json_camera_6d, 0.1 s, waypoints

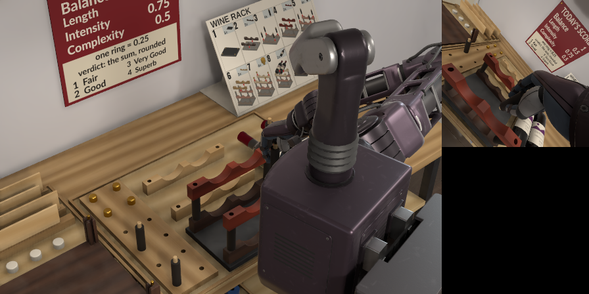R 120 27 1564, -1 79 61, -77 -39 50, 14, tips 12 25 104, 20 49 105, 5 52 105, -9 35 47, -18 35 43. Base. Camera 1209, -1 -79 -61
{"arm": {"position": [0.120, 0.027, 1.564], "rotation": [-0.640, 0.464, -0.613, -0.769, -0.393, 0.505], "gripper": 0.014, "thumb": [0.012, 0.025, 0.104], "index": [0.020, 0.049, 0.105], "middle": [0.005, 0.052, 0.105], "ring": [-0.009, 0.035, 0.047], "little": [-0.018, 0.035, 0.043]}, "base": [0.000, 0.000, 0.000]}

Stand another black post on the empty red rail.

{"arm": {"position": [0.184, -0.002, 1.580], "rotation": [-0.698, 0.437, -0.568, -0.717, -0.423, 0.555], "gripper": 0.001, "thumb": [0.013, 0.037, 0.101], "index": [0.019, 0.043, 0.103], "middle": [0.005, 0.046, 0.102], "ring": [-0.009, 0.035, 0.047], "little": [-0.018, 0.034, 0.043]}, "base": [0.000, 0.000, 0.000]}
